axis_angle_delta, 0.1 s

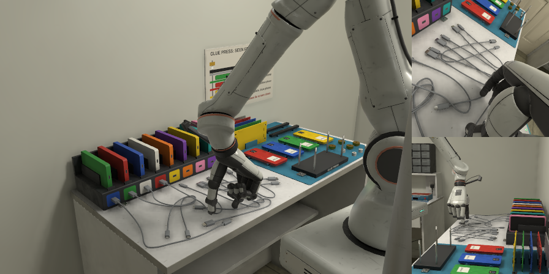R 455 129 29, 6 24 -97, 15 -96 -23, 44, tips 22 21 175, 21 111 174, 9 62 105, -14 57 94, -30 56 84. Base. Camera -317 684 572, 79 -51 -34, -55 -84 -2

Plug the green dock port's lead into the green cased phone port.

position: 0.0 0.0 1.3; rotation: 0.83 0.21 -0.51 0.1; gripper: 3.8; thumb: 0.0 0.4 -0.8; index: 0.1 -0.5 -0.9; middle: 0.0 0.0 -0.1; ring: 0.0 0.0 0.0; little: 0.1 0.0 0.0
base: 0.0 0.0 0.0
